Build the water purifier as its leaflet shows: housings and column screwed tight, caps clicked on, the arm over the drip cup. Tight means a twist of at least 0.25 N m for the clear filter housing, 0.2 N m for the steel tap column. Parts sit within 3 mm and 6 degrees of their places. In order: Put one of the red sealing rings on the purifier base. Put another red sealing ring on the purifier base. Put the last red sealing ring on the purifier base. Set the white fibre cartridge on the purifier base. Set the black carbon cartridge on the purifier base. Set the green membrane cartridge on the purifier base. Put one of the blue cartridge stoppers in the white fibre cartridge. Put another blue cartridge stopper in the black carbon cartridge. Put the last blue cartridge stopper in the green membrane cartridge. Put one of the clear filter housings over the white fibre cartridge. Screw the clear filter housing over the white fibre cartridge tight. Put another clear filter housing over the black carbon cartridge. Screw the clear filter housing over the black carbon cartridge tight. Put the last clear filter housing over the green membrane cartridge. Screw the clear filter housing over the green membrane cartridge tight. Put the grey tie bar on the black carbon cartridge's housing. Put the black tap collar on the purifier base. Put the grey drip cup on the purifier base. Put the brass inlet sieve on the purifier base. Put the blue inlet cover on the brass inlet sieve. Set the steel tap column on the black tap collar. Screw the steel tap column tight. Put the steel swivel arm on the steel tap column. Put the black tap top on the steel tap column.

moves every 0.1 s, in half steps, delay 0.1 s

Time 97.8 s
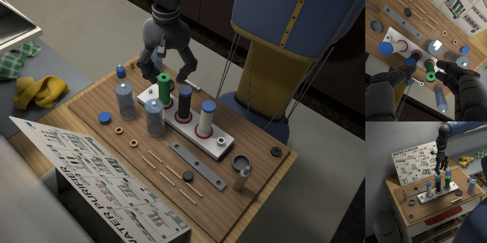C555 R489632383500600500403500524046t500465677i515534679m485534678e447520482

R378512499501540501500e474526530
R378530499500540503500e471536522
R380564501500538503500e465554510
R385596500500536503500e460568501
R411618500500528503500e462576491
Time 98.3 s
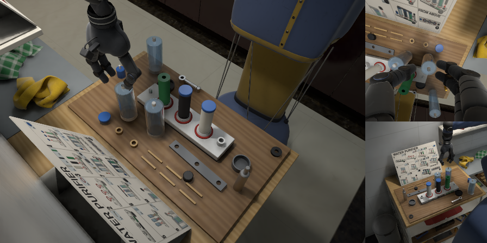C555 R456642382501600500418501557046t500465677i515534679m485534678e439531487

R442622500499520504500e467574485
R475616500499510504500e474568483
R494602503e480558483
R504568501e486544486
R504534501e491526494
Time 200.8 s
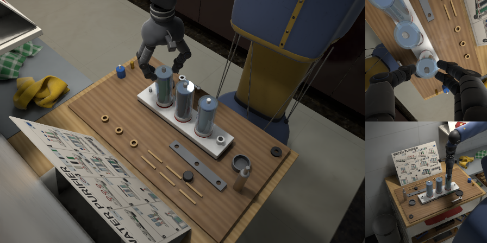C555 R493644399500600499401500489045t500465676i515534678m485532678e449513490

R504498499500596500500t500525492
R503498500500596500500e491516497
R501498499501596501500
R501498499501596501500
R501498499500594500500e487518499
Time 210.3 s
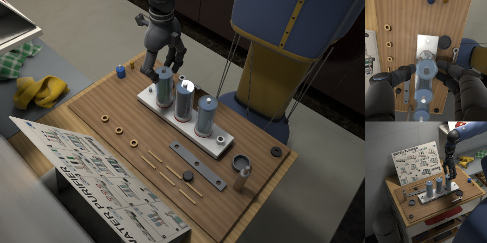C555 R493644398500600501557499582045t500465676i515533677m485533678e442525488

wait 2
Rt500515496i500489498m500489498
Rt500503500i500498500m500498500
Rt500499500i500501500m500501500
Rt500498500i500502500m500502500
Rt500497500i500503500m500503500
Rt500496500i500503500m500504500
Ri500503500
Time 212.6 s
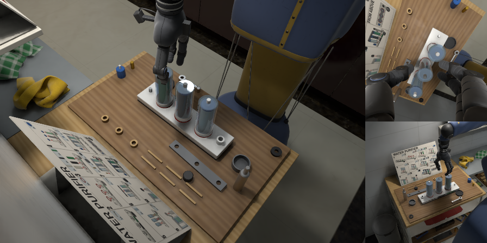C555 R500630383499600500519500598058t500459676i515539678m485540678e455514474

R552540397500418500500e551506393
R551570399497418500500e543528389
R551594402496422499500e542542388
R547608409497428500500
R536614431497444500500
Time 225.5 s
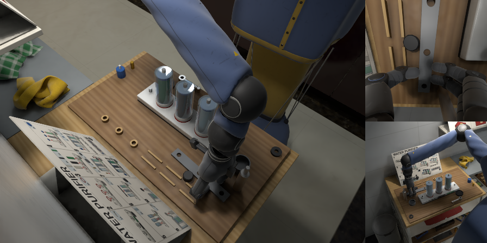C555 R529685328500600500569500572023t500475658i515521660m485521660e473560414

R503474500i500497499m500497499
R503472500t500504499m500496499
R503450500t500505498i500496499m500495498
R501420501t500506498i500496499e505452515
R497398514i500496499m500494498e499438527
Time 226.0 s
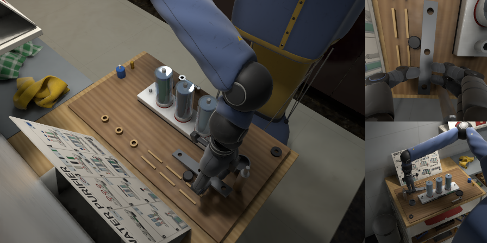C555 R528673328500600500569500572020t500476659i515517659m485521660e474553417

R496386530t500507497m500493497e491434538
R488382558501498499500i500497499m500492497e474432558
R480384584m500491496e460432578
R476392602501498499500e452436593
R474406611503498500500t500503500i500498500m500497500
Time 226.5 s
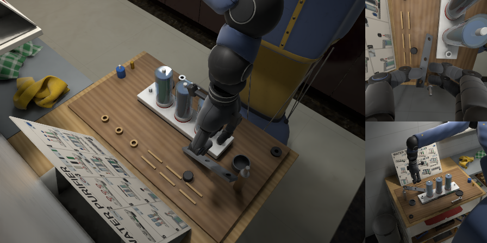C555 R524642345500600499568501573008t500483656i515513658m485513657e465533436

R476436608503496500500t500500503i500499502m500500503
R486472570t500502503i500498502m500498503
Rt500503502i500497502m500497502
Rt500505500i500496500m500495500
Rt500505500i500495500m500495500
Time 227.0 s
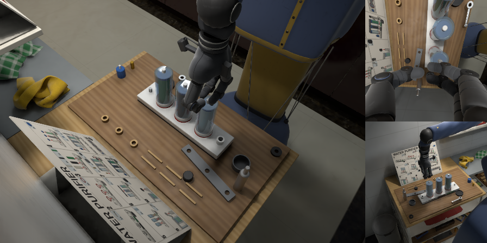C555 R520634360500600499567500574001t500486659i515510660m485510660e458529448

R503498503t500505500
R503496503t500504500
Rt500502499i500498499m500498499
Rt500503497i500496498m500496498
Rt500505496i500495497m500495497
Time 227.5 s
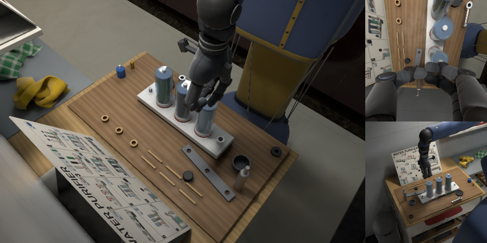C555 R520634360500600500567500574000t500491658i515506659m485506660e459529448

hold
Rt500501500i500499500m500499500
Rt500499501i500501501m500501501
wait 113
Rt500498502i500502502m500502502e500496503
R503498500500504500500t500487510i500513507m500513507e507484504
R504498493500518500500t500469517i500530516m500532517e521468504
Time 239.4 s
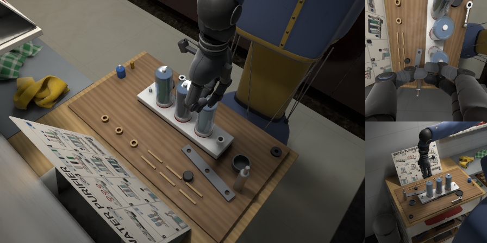C555 R520634360501600500567500574000t500490659i515507661m485506661e460527449

R505496486500538500500t500464516i500538516m500540516e530460501
R507496479500560500500t500473509i500530510e521482490
R508496472500576500500i500518504e520492483
R507500467500586500500e521494478
R508498469499588501500e514508474
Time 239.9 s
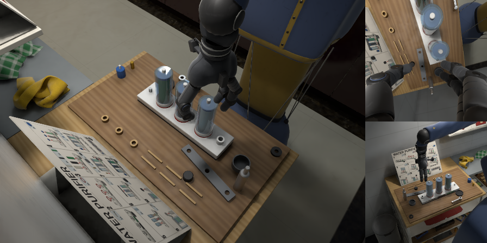C555 R521634355501600500595499532072t500452678i515547678m485547678e467520445

R508496469499588501500t500498499e512510476
R508498469500588500500e521500478
R509496467500588500500e517506474
R508498469500586500500e509518473
R507500473500574500500e517502480
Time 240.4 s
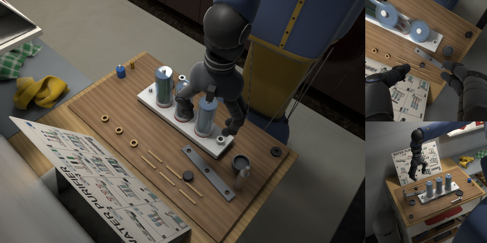C555 R523634346500600500587500451075t500450677i515548678m485548678e471522439

R507498479500558500500e520494486
R505494489499534501500e508498491
R504502496499514501500e497508494
R503516500
R503536500
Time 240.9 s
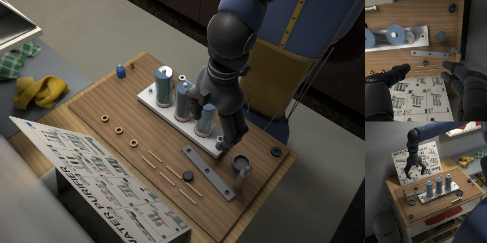C555 R523635342500600500563500422075t500450677i515548678m485548678e474522436

R503568500e486542480
R503596500e483556472
R504612501e481568468
R503614500
R504606501e474584472
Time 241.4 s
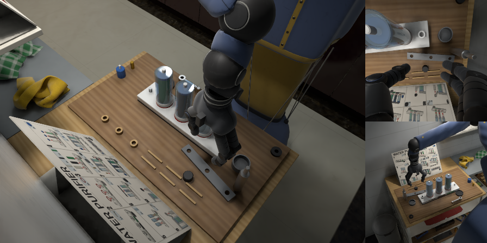C555 R523658341500600500563500422075t500450677i515548678m485548678e470537429

R501590501e478574476
R501560501
R504528501
R504508501
R501502501
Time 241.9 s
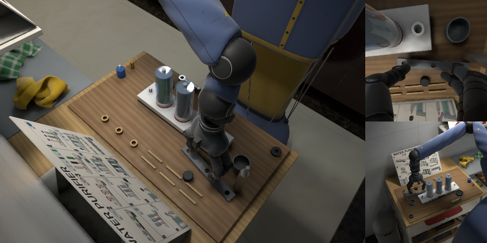C555 R523676341500600500563500422075t500450677i515548678m485548678e467547425

hold
hold
hold
R503506500
R501514501501502499500
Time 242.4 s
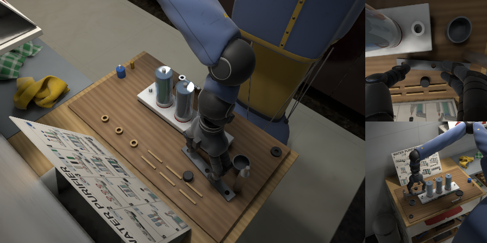C555 R523677342500600500563500422075t500450677i515548678m485548678e467548425

R501516501
R500512500500500500500
R503508500
R503506500
R503506497m500501500
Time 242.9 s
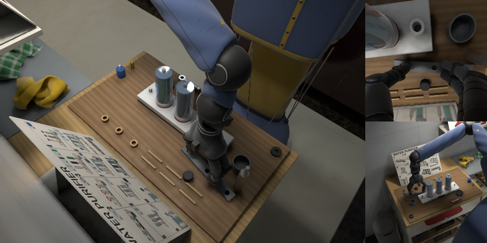C555 R523680341501600500563499422075t500450676i515548678m485548678e466551425

R503506491
R504506484m500502500
R504506479
R504506476i500502500
R504506476m500503501
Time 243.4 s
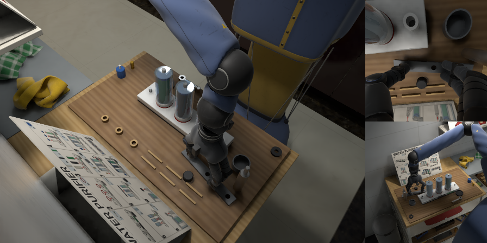C555 R523680337501600500563499422075t500449676i515547678m485547678e468551422

R504506482t500502500i500503500m500503501e515504484
R504506487i500503501m500504501
Ri500503501
hold
R501498501m500504501
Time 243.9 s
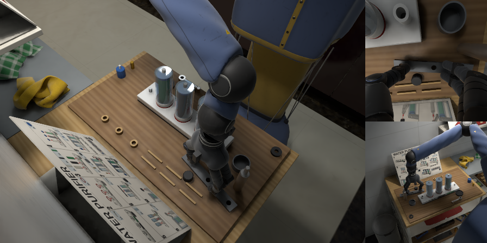C555 R524680334501600500563499422076t500450676i515549678m485548678e470551420

R503490500t500501501
R504480501
R504472501t500499500i500499500m500499500
R501476501
R501488501m500498500
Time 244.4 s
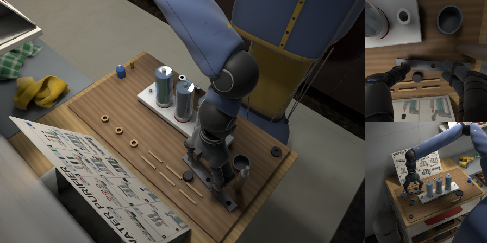C555 R524676334500600500563500422077t500450677i515550678m485550679e471549421

R503496500
hold
hold
hold
R501490501t500507492i500492491m500492491
R501478501500498500500t500511487i500488486m500488486
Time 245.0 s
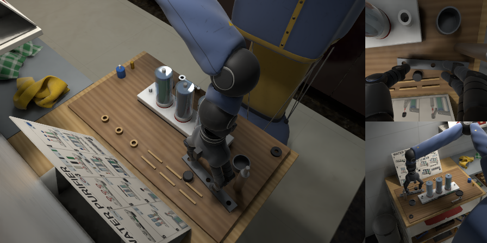C555 R524675334500600500563500422076t500450676i515549678m485549679e471548421

R503450500500490500500t500512484i500487483m500487483e509468508
R506422497500478500500t500512489i500489489m500489489e517446514
R508398494499456501500i500496494m500497494e526432517
R510394493500436500500i500497498m500497498e534426516
R508412491501422501500t500502499i500497499m500497499e541430512
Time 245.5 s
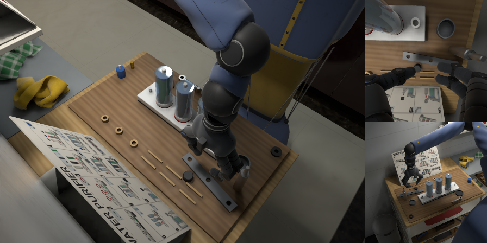C555 R524657333500600499580499440042t500468659i515532660m485532660e476532426

R508438489501416501500t500498505e543442505
R511472488500416500500t500500504i500492498m500492498e538462498
R510504490500416500500t500501499i500499500m500499500e531480491
R510544490499414501500i500500501e525502477
R510572490499416501500e522518469
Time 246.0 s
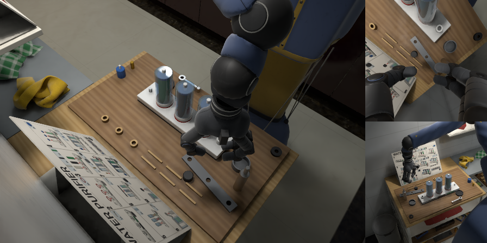C555 R526649331500600500599500515036t500469661i515527659m485527659e486522425

R510596493500428500500e515538462
R508606494500444500500e508550460
R506600497497466500500e499554463
R503586500497486500500
R503556503497496500500
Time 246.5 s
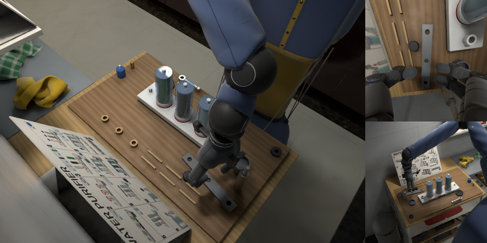C555 R528675329500600501578500562037t500469659i515529660m485529660e488534416

R503528503
hold
R503500500
hold
hold
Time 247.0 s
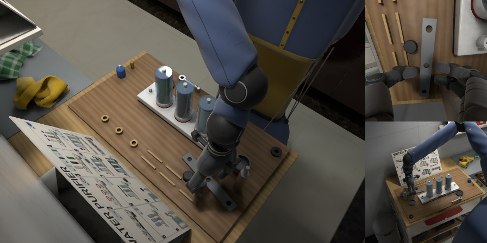C555 R528681329500600500578500563037t500469659i515529660m485529660e487536415

hold
R501510501
R504520501501500501500
R503522500
R503518500
R503512500
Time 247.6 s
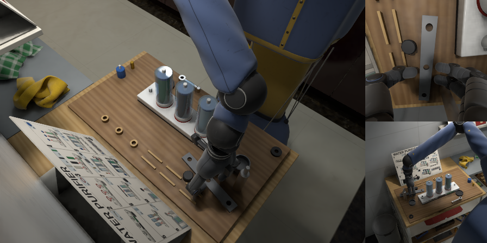C555 R527685329500600500578500563037t500469659i515529660m485529660e487540413

R503508500t500504500i500496500m500496500
R504506501t500504500i500495500m500495500
R504508501501500499500i500495500
Rt500503501i500495500m500495501
Rt500503501i500495500m500495500
